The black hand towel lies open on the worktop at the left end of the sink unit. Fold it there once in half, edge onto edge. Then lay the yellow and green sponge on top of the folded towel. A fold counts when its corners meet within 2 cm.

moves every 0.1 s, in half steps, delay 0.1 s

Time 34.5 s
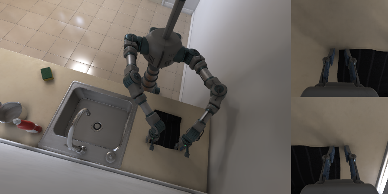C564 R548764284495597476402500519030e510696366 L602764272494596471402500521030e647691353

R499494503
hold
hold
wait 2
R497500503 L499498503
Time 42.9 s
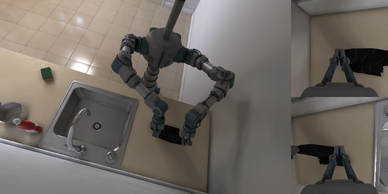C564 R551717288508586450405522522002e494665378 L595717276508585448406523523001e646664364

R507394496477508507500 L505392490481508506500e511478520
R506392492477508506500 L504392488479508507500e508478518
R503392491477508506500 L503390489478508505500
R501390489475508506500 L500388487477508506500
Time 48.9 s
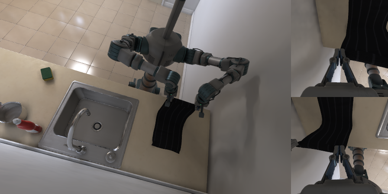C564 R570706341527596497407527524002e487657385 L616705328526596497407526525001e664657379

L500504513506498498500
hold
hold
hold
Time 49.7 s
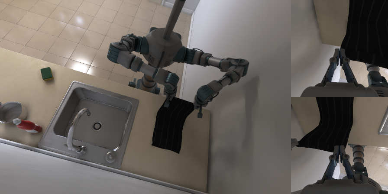C564 R571708343528596501407527524002e486659383 L616707330528596502407527525001e664658378

hold
R499496503 L499498503
hold
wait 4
R492508482497500503500 L492506482495500504500
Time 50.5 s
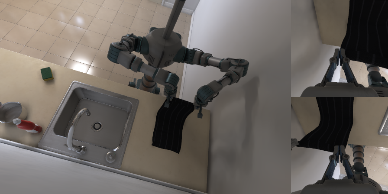C564 R571708343528596501407527524002e486659383 L616708330528596502407527525001e664658378

R486520456492500509500 L486520458492500509500e490510482
R479532431489500512500 L483532436489502512500e488518477
R474542416484500516500 L480540420484502516500e488528470
R471548413483500518500 L479548416483500518500e489534468
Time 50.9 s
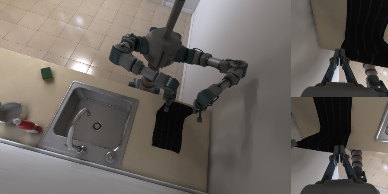C564 R568714331521598496405521522002e491663380 L614713319521598495405521524001e662662374

R472550415483500518500 L479552418483500520500e489536468
R476558420480500517500 L478558421483502518500e491540467
R479564423478502518500 L479562425481502519500e494544468
R480568427478502518500 L480568427481502519500e497548472
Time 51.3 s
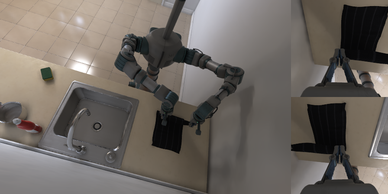C564 R563726312507598484403511520002e500669375 L609726301507598484403511522001e660670367

R481572430480502517500 L483572430481502519500e494550470
R483572430484502514500 L482570432484502516500
R482574432487500511500 L480572433487500511500
R482574432492500507500 L480574433492500507500
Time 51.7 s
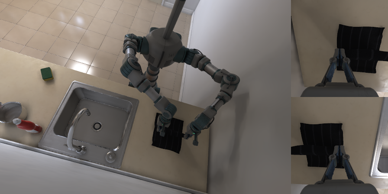C564 R559743296496596472402502521002e508680370 L606743284495596473403501523001e657680360

R481572437 L481572437
R485566448 L483564449
R489556461 L486550463e453544473
R492540477 L490532476e463528483
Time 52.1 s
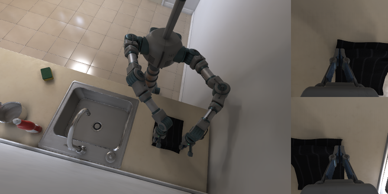C564 R556759282494595471402500521002e518697367 L603758271493596472403500523001e647691353

R494528489 L493520485
R496510499 L496508495
R496504506498500501512 L498502501498500501513
hold
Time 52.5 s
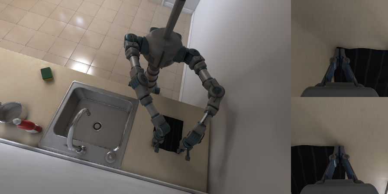C564 R555764279494595470402500521002e521702367 L602763267493596471403500523002e644693352

L497496505500500500500
hold
R496496508499500498509 L499496503500500500509
R488496508 L509496501
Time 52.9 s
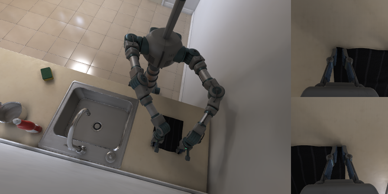C564 R555764279494595470402500521016e520701367 L602763267493595471403500523017e644693352

R480496511500500500508 L516496499500500500508
R477494512 L518494498
R478492511 L516490499
R486474509 L511474501
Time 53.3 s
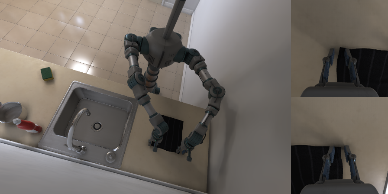C564 R552764280494595469402500521030e516699366 L605763267493596471403500523030e646694352

R492456507 L505456503
R492438509 L503438503
R492430507 L503430503
R494440506 L501440504
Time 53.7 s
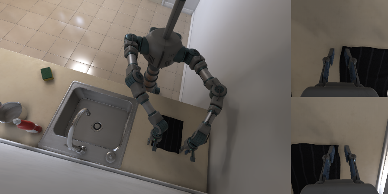C564 R550756280494595469402500521030e512693367 L607755266493596471403500523030e647691353

R496458506 L501458502499500498500e485484501
R497478503 L499478503
hold
L499496503
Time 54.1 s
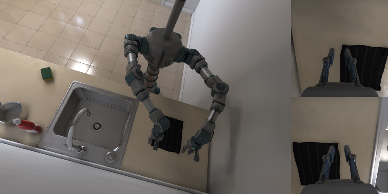C564 R550746280494595470402500521030e513690367 L607745266493595471403500523030e646686354

R498498507
hold
hold
hold
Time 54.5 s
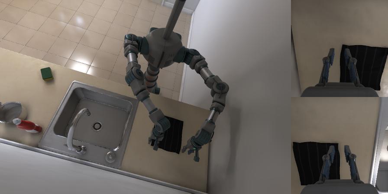C564 R550747280494595470402500521030e513689368 L607745266493595471403500523030e646686354

hold
hold
R496496508 L499496504
hold
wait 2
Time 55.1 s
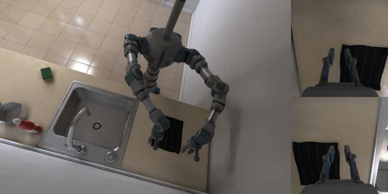C564 R549747281494595470402500521030e512689368 L607745266494595471403500523030e646686354

R483494531501508497503 L499494503
R465492560503518497509e436454511 L501492502
R444488586505528496500e417438523 L501488504
R434486606507534496505e409438532 L503486503
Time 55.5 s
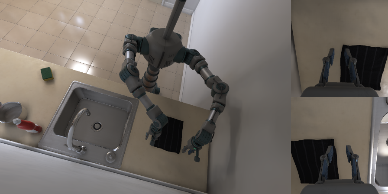C564 R545746288492595471404501530039e504683369 L608745266493596471403500523030e646686354

R430484614508538493500e412440540 L505486503
R429486612510538492506 L505488503
R431488611511538494500 L506488500
R432488613511538494505 L506488500
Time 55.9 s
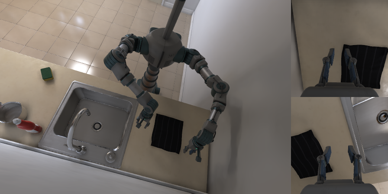C564 R528743315490597479418504558051e478666382 L609743265494595471403500523030e647686354

R432486613511538494500 L504488501
R429486612509538495505e430472561 L504488501
R431488611509538495500e426484564 L504488501
R432486613511538494506e416506565 L505488503
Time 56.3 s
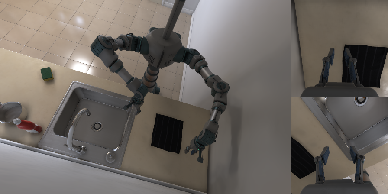C564 R513741339490599487438504579061e461659396 L611741265493595471403500523030e647685354

R429488610511536494500e411526567 L505488503
R424488607511538494504e409536574 L504488501
R414490596509540495500e405558582 L504488501
R402490581506540494503e409570593 L504488501
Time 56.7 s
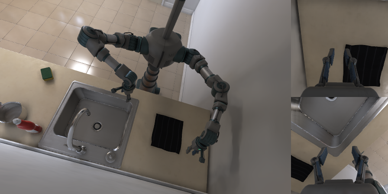C564 R496738361492600495463502593072e440667415 L612739264493595471403500523030e647685355

R392496561504538492500e417584599 L504488501
R383498547501538491503e430592601 L506486500
R378498540502538493500e448588597 L506488500
R377496536502538493504e465580592 L506490500
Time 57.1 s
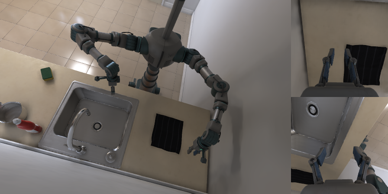C564 R471738372499600497492503600078e424687438 L613737264493595471403500523030e646684355

R378498534500538494500e478576585 L509490501
R380498531500538494503 L509490501
R380498531500538494500 L509490501
R378498532500538494503 L510490499
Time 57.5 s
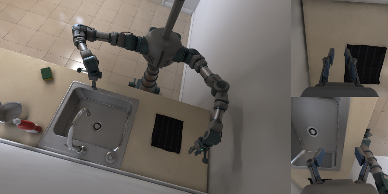C564 R448738378504600496517503598086e420701453 L614735264494596471403500523030e646684355

R378498534500538494500 L510488499
R380498533500536494503 L509488501
R378498534500536494500 L509490501
R379500536500538494500 L508490499
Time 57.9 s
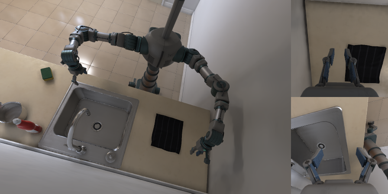C564 R417738386511599493547501588092e421713465 L616733263494595471403500523030e646684355

R380504539499538496500 L508490499
R380506539495538497500 L509490501
R381508541493538498500 L509488501
R382510543495538497500 L511488501
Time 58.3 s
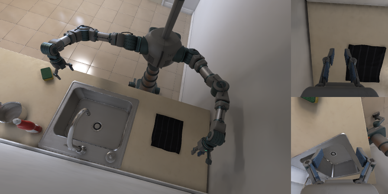C564 R391740394513598487570500571092e422715467 L617731263494596471403500523030e646684355

R382512543495538497500e496488482 L508490499
R385510542493538498500e493484473 L508490499
R399508538496534499500 L509492501
R418506531496526499500 L507492502
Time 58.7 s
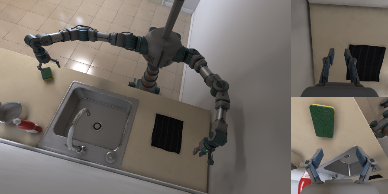C564 R369743402513597480585499552092e421713464 L619730262494596471403500523030e645683355

R442502523496520501500 L507492502
R459498518499514503500
R480496511501508502500 L505496503
hold
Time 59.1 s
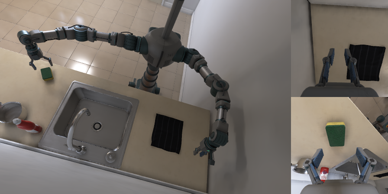C564 R356745407511596476592499540092e420706457 L619729262494596471403500523030e645683355

hold
hold
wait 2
R504496501
R508496499 L505498503
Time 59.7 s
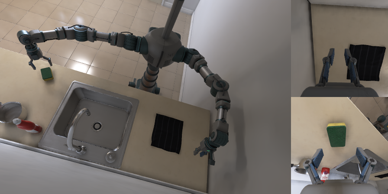C564 R356745407511597476592500540092e420706458 L619729262494596471403500523030e645683355

R511496501
L505498503
hold
hold
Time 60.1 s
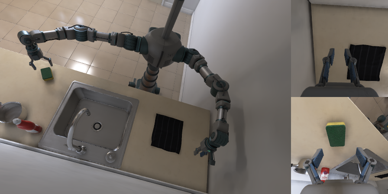C564 R357745406511597476592500540092e420707458 L620729262494596471403500523030e645683355

R503498501
R503510501
R502528499
R501546497
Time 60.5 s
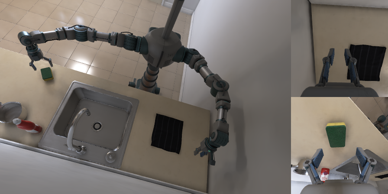C564 R357748406511597477592500540092e420707458 L620729262494596471403500523030e645683355

R499554498498500501500
R499552498
R499540498
R500526500
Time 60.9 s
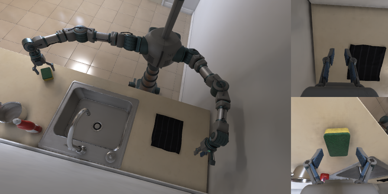C564 R356760405511597476592500540092e420708458 L620729262494596471403500523030e645683355

R501516502
R503506501
hold
hold
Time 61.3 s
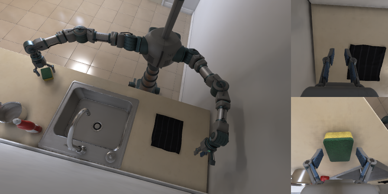C564 R355763404511596476592500540092e420708457 L620729262494596471403500523030e645683355

R505494503500500500462
hold
hold
hold
hold
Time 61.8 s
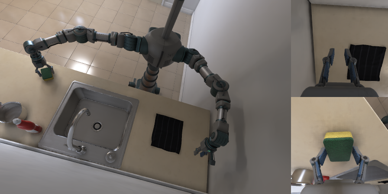C564 R355763404511596476592500540065e420708457 L620729262494596471403500523030e645683355

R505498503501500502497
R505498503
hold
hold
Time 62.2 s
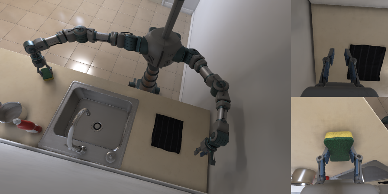C564 R355763404510597476592501540054e420708457 L620729262494596471403500523030e645683355

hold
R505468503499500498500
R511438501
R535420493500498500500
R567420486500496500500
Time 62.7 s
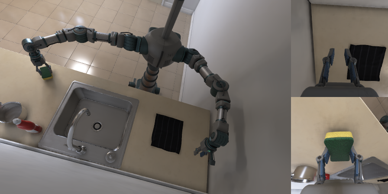C564 R357754404511596476592500540058e420709460 L620729262494596471403500523030e645683355

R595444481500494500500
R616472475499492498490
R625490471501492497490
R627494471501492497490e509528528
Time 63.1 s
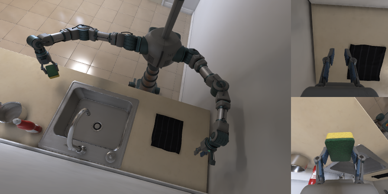C564 R377745399511597476590501544063e423717471 L620729262494596471403500523030e645683355

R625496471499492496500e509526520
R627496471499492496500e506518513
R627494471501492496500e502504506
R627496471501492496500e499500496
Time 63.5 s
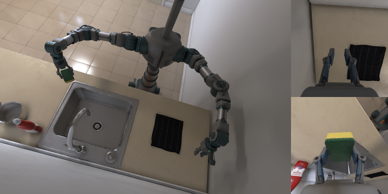C564 R404744392512597477587501549060e424721475 L620729262494596471403500523030e645683355

R627496471499490498500
R625494471499492498500
R628496473501492496500
R625496471501492496500
